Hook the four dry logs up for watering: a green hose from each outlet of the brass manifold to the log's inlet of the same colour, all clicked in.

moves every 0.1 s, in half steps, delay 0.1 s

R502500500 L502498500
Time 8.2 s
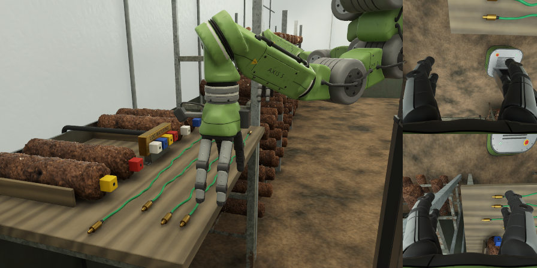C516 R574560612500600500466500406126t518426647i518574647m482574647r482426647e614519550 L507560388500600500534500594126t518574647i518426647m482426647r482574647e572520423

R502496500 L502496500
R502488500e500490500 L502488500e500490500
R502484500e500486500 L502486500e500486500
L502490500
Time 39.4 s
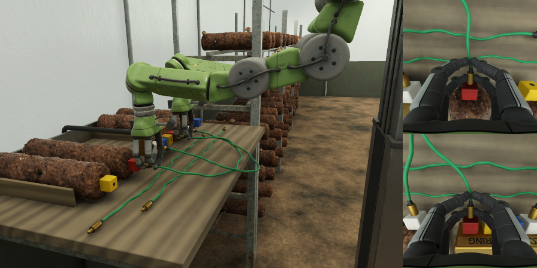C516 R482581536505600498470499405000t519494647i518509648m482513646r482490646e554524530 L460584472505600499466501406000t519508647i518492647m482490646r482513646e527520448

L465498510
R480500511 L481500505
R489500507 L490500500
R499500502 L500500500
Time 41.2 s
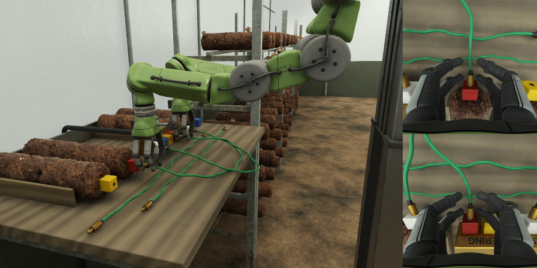C516 R483581535505600498469500405025t518480646i518521647m482520647r482479647e557525529 L460584472503600499466500406025t519520647i518479647m482479647r482520647e531521446

Rr500501500 L502496500i500501500r500499500
R508486498 L506486499
R516474496 L512474497
R522462499500502500500 L517462494500494500500
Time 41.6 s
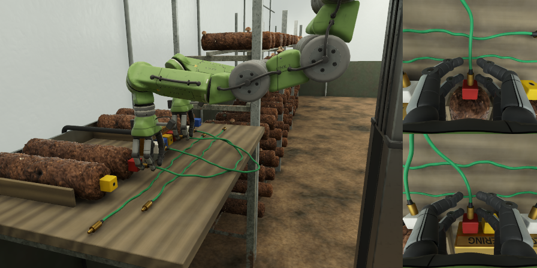C516 R483581535505600498469500405023t518481646i518519646m482520647r482480646e557525529 L460583472504600499466500406023t518519647i518480646m482480646r482519647e531521446

R529460508500506500500 L519454492500488500500
R534464523500514500500 L515458486500478500500
R538476538500520500500 L512470483500470498500
R536488547500528498500 L509482477500466498500
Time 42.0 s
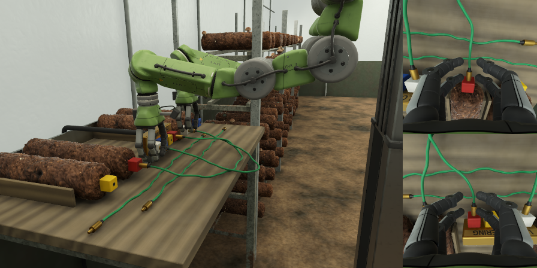C516 R488573537504600498465500406023t518481646i518519646m482519647r482481646e561525529 L463575470503600500474500403023t518519647i518481646m482480646r482519647e534519445

R532494550500534498500 L507488476498464500500
R530500550500538498500 L506492474500464500500
R530500550502538500500 L508494471500464500500
R530504550502538500500 L505496470500464500500
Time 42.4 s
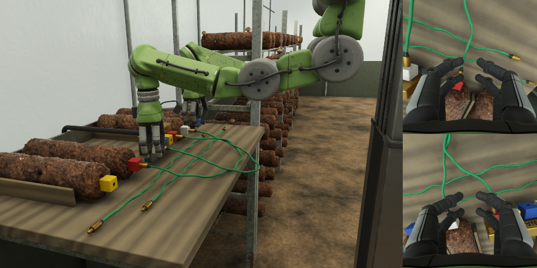C516 R494571547504600497445499417022t518481646i518519646m482519647r482481646e566526533 L464573465503600500499500400023t518519647i518481646m482480646r482519647e535520443

R530502550502538500500 L505498470500464498500
R530504550500538500500 L503500470500466498500
R529502553500538500500 L503502470500466500500
R529502553500538500500 L503502470498464500500
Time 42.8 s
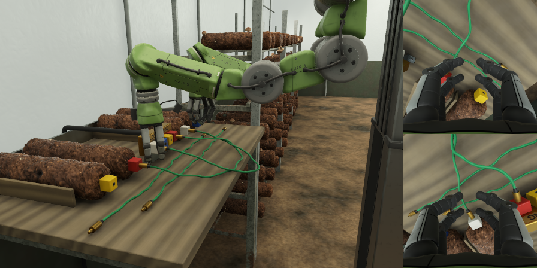C516 R501572559503600496422500438022t518481646i518519646m482519647r482481646e570529537 L465572458504600501528500404023t518519647i518481646m482480646r482519647e537522439

R530502550502538500500 L503502470498464500500e504502491
R530504550502538500500 L503502470500464500500e504500489
R530504550500538500500 L504504472500466500500
R530502550500538500500 L503504470500466500500
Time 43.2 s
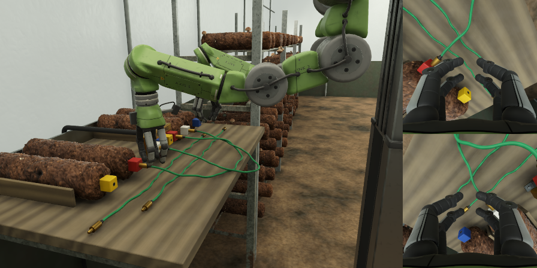C516 R506573569502600496409500458022t518481646i518519646m482519647r482481646e573530540 L465573453504600502549500413023t518519647i518481646m482480646r482519647e538522438

R530500550502538500500 L501504471500466500500
R530504550502538500500 L503506470500464500500
R528502551500538500500 L504506472500464500500
R528502551500538500500 L504506472500464500500
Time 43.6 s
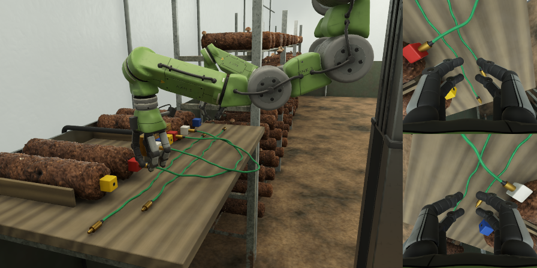C516 R512574579501600496401500485022t518481646i518519646m482519647r482481646e575532543 L465574447503600503569500428023t518519647i518481646m482480646r482519647e539524436

R528502551502538500500 L502506473500466500500
R530506548502538500500 L502508473498466500500
R530506548502536500500 L502510475498468500500
R530510548500532500500 L503512477500472500500
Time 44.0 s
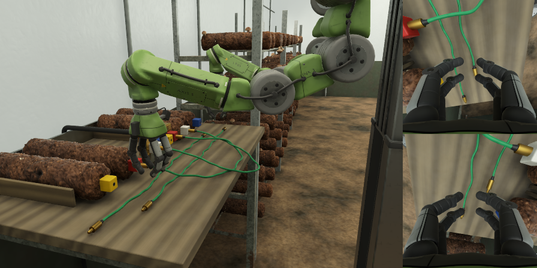C516 R517575590500600496401500512022t518481646i518519646m482519647r482481646e577533547 L465576442502600503585500448023t518519647i518481646m482480646r482519647e540527434

R528516549500526500500 L502512475500476500500
R524524542500518500500 L502518475500482500500
R520528534502510500500 L503522479500486500500
R513526522502504501500 L503524485
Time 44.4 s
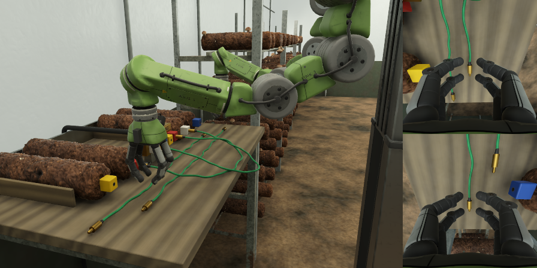C516 R523579600499600495405500531022t518481646i518519646m482519647r482481646e578534551 L466579437502600503593499463023t518519647i518481646m482480646r482519647e541529432

R508520508 L502520491
R502510501
hold
hold
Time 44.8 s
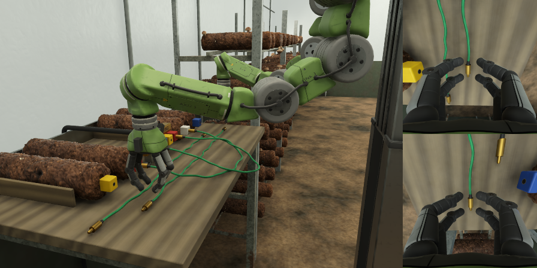C516 R524583603498600496406500533022t518481646i518519646m482519647r482481646e579536552 L466583435502600504594499467023t518519647i518481646m482480646r482519647e541530431

hold
R501508498 L500510500
R500522498500502500500 L500524500
R498534499 L498536500500500502500
